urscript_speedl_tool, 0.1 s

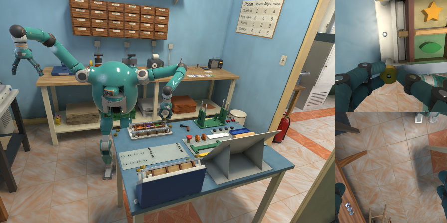R -817 397 1155, 0 100 0, 99 0 17, 126, tips 0 -75 146, 12 74 147, -12 74 147. L 44 731 1325, 0 100 0, -97 0 -25, 13, tips 0 14 145, 12 -16 146, -12 -16 146. Base. Camera 805, 4 45 89, 100 -9 0

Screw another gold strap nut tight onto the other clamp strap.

speedl(in_tool([0.000, 0.000, 0.000, 0.00, 0.00, 0.00]), a=5) # right
rq_move(0) # right
set_thumb([0.000, 0.000, 0.000]) # right
set_index([0.000, 0.000, 0.000]) # right
set_middle([0.000, 0.000, 0.000]) # right
speedl(in_tool([-0.003, -0.007, 0.001, 0.02, -0.01, 2.07]), a=5) # left
rq_move(254) # left
set_thumb([0.000, 0.000, 0.000]) # left
set_index([0.000, 0.000, 0.000]) # left
set_middle([0.000, 0.000, 0.000]) # left
set_base([0.000, 0.000, 0.00])
